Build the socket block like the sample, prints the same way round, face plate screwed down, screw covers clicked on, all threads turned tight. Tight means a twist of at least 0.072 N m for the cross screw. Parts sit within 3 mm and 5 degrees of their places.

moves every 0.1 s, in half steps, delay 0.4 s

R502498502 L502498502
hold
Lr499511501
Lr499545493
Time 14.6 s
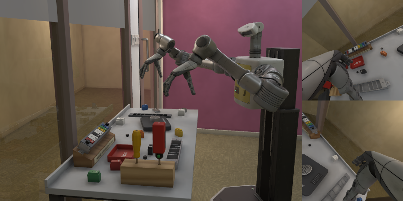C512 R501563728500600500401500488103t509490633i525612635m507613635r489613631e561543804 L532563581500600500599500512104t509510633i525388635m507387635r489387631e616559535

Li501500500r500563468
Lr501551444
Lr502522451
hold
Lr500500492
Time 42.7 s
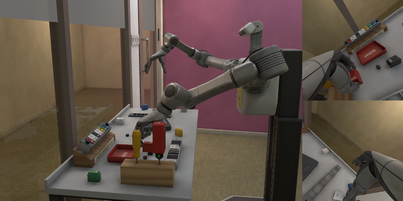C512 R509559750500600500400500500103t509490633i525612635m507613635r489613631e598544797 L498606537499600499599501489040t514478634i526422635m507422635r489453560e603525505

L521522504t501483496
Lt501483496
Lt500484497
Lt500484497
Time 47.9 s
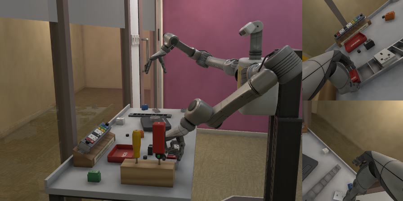C512 R509559750500600500400500500103t509490633i525612635m507613635r489613631e598544797 L519623540499600499599501485044t514480634i526420635m507420635r489453560e613526503

L502494502r500501506
L502474502i500499500r500502505
L500450502502504500500r500502504
L497444508502514498500
L490452519500528498500
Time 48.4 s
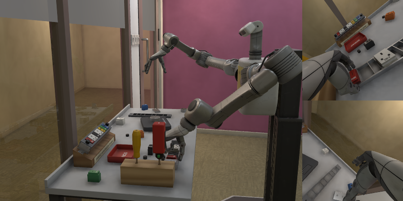C512 R509559750500600500400500500103t509490633i525612635m507613635r489613631e598544797 L519623540499600499599501485053t513484634i526415635m507415635r489454566e613526503

L483466530500542500500
L478478537500550500500
L476486541500554500500
L476490543500556500500
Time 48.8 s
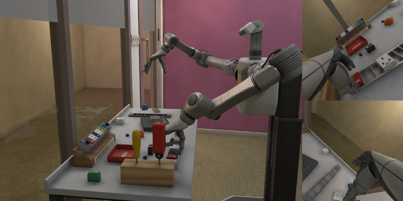C512 R509559750500600500400500500103t509490633i525612635m507613635r489613631e598544797 L519614541500600500598500478054t513485634i526415635m507415635r489457571e616524503

L478494540500556500500
L478498540500556500500
L478502542500556500500
L478506542500556500500
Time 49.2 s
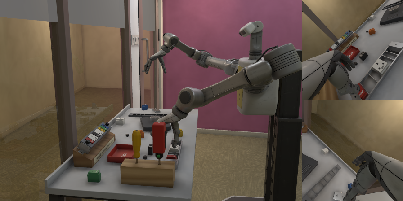C512 R509559750500600500400500500103t509490633i525612635m507613635r489613631e598544797 L514610548500600500586500449054t513485634i526415635m507415635r489457571e610524504

L478506542500556500500
L478504540500556500500
L476504541500556500500
L476504541500556500500
